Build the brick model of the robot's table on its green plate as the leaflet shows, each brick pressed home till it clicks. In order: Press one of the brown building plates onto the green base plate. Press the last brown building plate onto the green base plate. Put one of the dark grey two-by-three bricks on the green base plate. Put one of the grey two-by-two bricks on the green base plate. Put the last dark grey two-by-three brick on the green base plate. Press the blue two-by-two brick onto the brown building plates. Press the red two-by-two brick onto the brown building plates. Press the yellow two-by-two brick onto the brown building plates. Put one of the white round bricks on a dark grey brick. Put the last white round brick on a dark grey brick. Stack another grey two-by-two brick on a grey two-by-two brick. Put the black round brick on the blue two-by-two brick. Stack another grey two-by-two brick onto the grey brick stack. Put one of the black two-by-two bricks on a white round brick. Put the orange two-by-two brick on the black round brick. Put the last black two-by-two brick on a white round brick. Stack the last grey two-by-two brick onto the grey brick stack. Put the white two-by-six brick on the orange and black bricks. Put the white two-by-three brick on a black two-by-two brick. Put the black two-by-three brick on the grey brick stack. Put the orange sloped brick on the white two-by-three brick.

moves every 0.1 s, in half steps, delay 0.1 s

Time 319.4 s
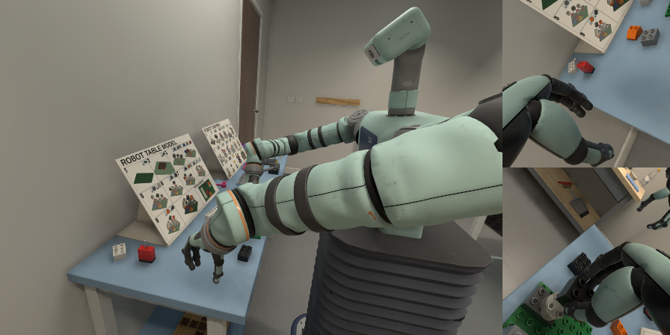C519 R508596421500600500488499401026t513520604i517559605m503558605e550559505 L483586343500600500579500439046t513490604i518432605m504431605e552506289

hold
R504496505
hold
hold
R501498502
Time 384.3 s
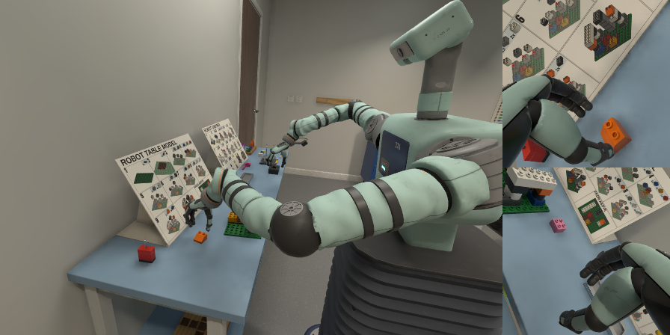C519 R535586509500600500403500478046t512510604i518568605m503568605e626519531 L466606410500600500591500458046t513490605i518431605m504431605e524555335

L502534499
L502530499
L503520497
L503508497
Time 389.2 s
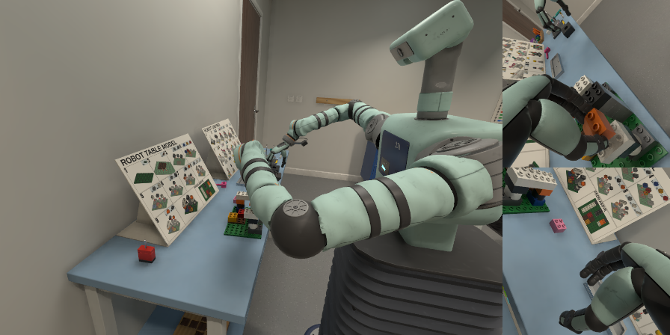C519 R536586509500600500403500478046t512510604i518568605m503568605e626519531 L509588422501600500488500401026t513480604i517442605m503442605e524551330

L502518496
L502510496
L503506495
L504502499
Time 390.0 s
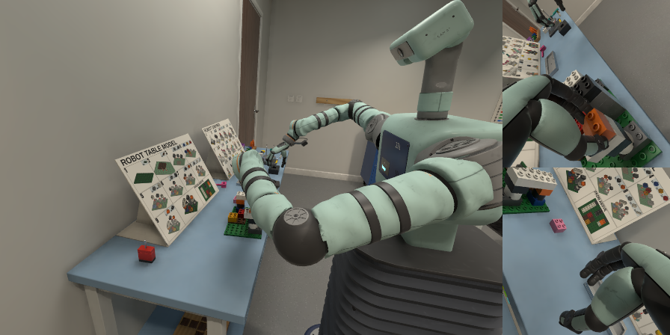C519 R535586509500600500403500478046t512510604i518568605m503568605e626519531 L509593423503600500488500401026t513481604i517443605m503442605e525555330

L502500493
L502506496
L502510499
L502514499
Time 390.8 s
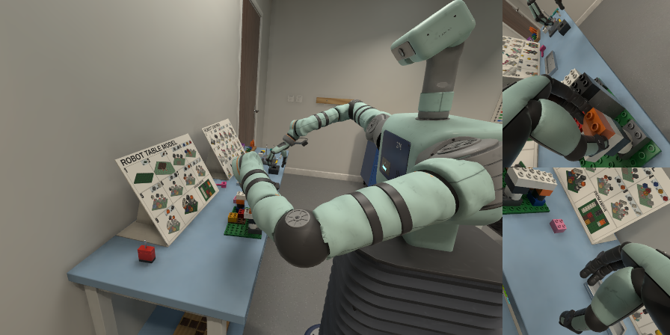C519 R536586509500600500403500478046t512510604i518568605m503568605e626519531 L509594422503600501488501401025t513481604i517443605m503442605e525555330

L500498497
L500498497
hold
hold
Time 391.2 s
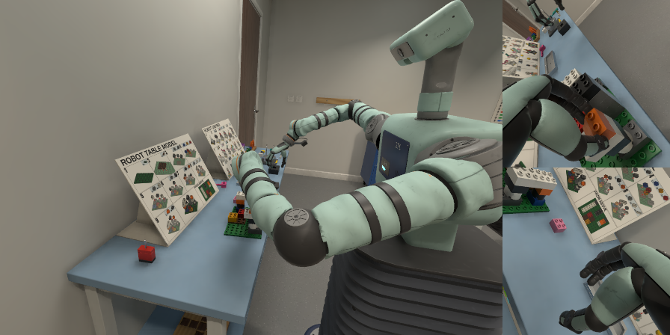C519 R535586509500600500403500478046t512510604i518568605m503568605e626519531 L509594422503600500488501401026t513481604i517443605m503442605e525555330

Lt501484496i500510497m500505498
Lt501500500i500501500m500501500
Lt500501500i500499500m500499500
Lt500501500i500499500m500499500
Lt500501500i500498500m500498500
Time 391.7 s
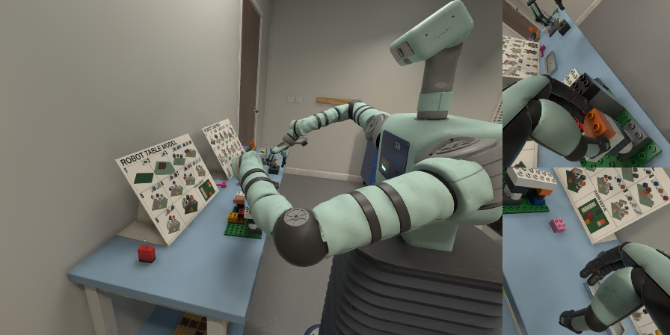C519 R536586509500600500403500478046t512510604i518568605m503568605e626519531 L509594422503600500488501401029t513483604i518441605m503441605e525555330

Lt500502500i500498500m500497500
Lt500508500i500491500m500491500
Li500491500
Lt500505500i500494500
hold
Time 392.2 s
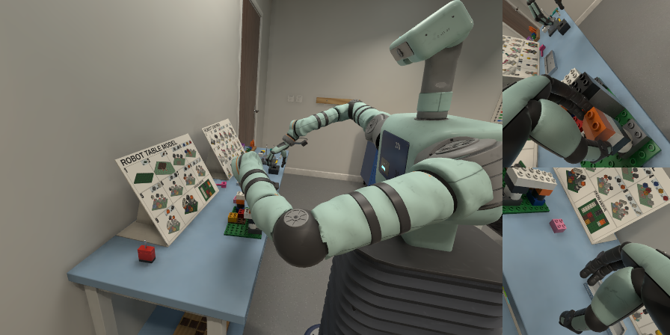C519 R535586509500600500403500478046t512510604i518568605m503568605e626519531 L509594422503600500488501401043t513489604i518434605m503433605e525555330

hold
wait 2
L503496497
L503488497
L502474499
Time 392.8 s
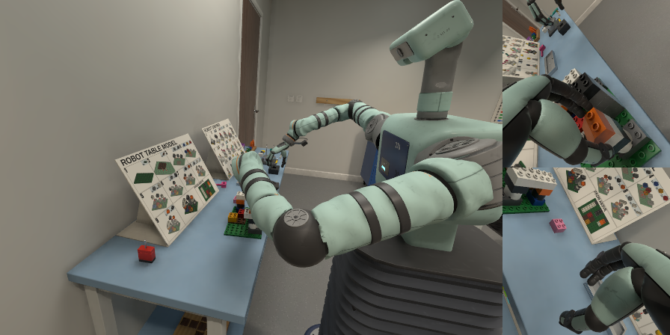C519 R535586509500600500403500478046t512510604i518568605m503568605e626519531 L509594422503600500488501401046t513491604i518432605m503431605e525555330

L500462487500496500500
L497456466498488501500
L494462440500480500500
L492478416500474500500
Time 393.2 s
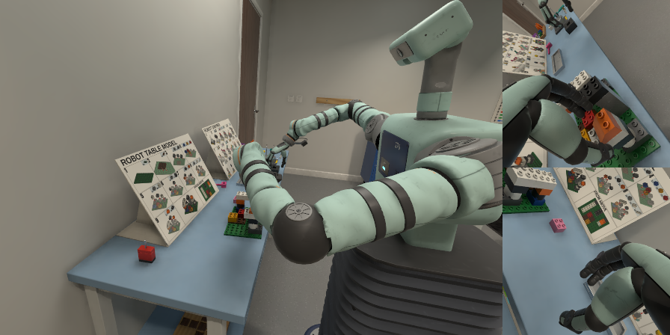C519 R535586509500600500403500478046t512510604i518568605m503568605e626519531 L509586418502600500494500400046t513491604i518432605m503431605e524551326

R502496496 L490490401500470500500
L489496397500468500500
L487500398500468500500
L487500398497470500500
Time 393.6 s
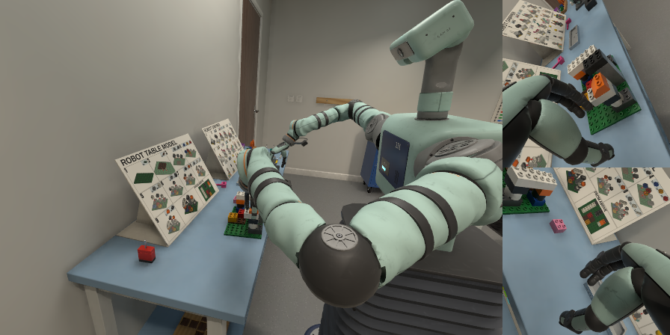C519 R535586509500600500403500478046t512510604i518568605m503568605e626519531 L506584396502600501518501402046t513491604i518432605m503431605e530547306

L489500400497470500500
L489500400500470500500
L487500398500468500500
L487502398498468501500
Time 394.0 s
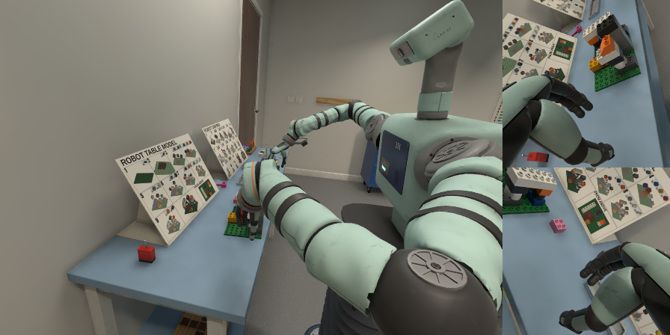C519 R535586509500600500403500478046t512510604i518568605m503568605e626519531 L503585374501600501540501408046t513491604i518432605m503431605e542541288

L489502400497470500500
L489500400497470500500
L489500400498468501500
L489500400498468501500
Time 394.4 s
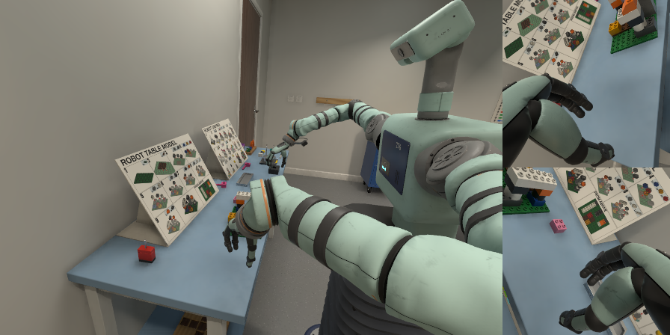C519 R535586509500600500403500478046t512510604i518568605m503568605e626519531 L500586352501600501561500421046t513491604i518432605m503431605e556532276

L489498407498472501500
L491498421498476501500
L494500437500480500500
L495500454499486498500
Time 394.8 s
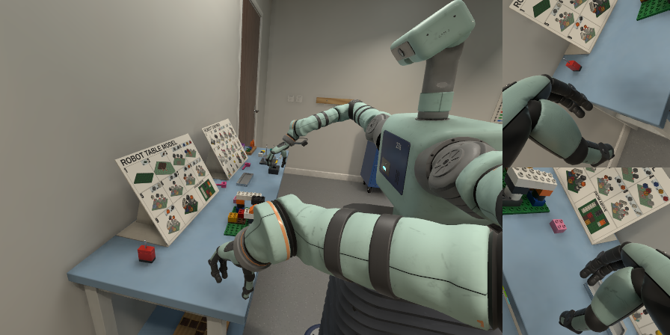C519 R535586509500600500403500478046t512510604i518568605m503568605e626519531 L497586333500600501576500435046t513491604i518432605m503431605e566521271

L497498471497492500500
L500496487498496501500
hold
hold
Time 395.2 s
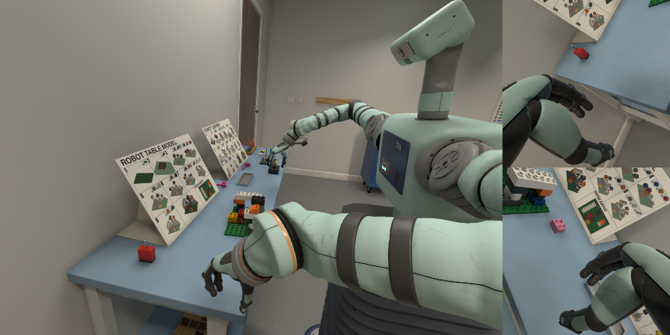C519 R535586509500600500403500478046t512510604i518568605m503568605e626519531 L496586328500600500580500439046t513491604i518432605m503431605e569517271

hold
hold
hold
L503498503
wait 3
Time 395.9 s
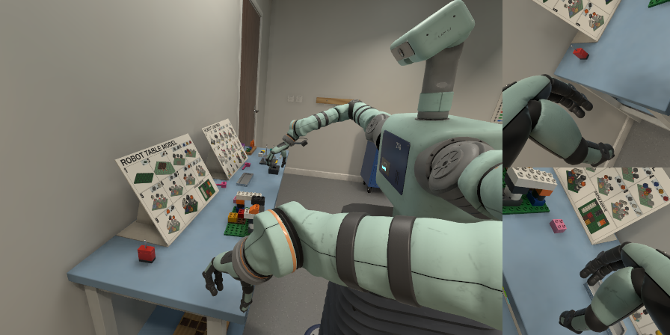C519 R535586509500600500403500478046t512510604i518568605m503568605e626519531 L496586328500600500580500439046t513491604i518432605m503431605e569518271

hold
hold
hold
hold
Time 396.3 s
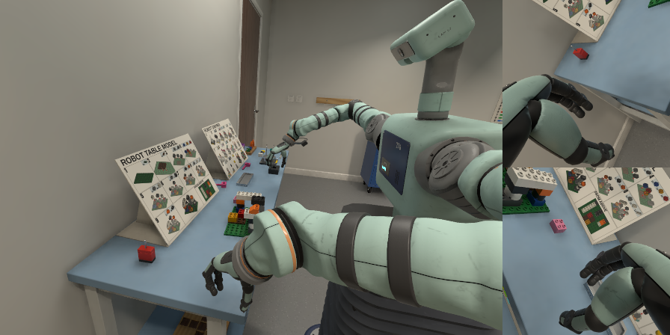C519 R535586509500600500403500478046t512510604i518568605m503568605e626519531 L496586328500600500580500439046t513491604i518432605m503431605e569518271

hold
hold
hold
hold
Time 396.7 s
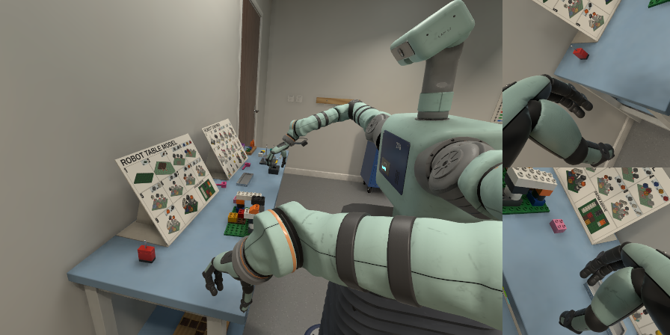C519 R535586509500600500403500478046t512510604i518568605m503568605e626519531 L496586328500600500580500439046t513491604i518432605m503431605e569518271

done
